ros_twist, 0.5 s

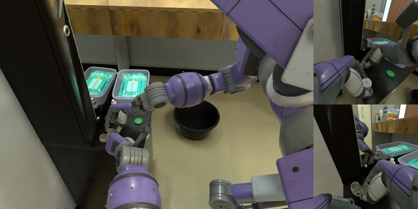R 563 -216 16, 37 49 -79, 80 -60 0, 12, tips 15 28 124, 15 64 125, 6 45 63, -10 43 55. L 488 -177 14, -19 -62 -76, -95 30 0, 16, tips 16 -26 124, 15 -68 125, 7 -45 62, -10 -43 56. Camera 314 318 661, 11 -73 -68, -99 -13 -2

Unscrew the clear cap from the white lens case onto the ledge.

right_twist: {linear: {x: 0.000, y: 0.000, z: 0.010}, angular: {x: 0.00, y: 0.00, z: -0.03}}
right_gripper: {position: 0.019}
right_thumb: {thumb_x: -0.001, thumb_y: -0.010, thumb_z: 0.001}
right_index: {index_x: 0.000, index_y: 0.014, index_z: 0.000}
right_middle: {middle_x: 0.000, middle_y: -0.002, middle_z: 0.009}
right_ring: {ring_x: 0.000, ring_y: -0.005, ring_z: 0.010}
left_twist: {linear: {x: 0.000, y: 0.003, z: 0.010}, angular: {x: 0.00, y: 0.00, z: -0.02}}
left_gripper: {position: 0.022}
left_thumb: {thumb_x: 0.001, thumb_y: 0.009, thumb_z: 0.000}
left_index: {index_x: 0.000, index_y: -0.008, index_z: 0.000}
left_middle: {middle_x: 0.000, middle_y: 0.000, middle_z: 0.000}
left_ring: {ring_x: 0.000, ring_y: 0.000, ring_z: 0.000}
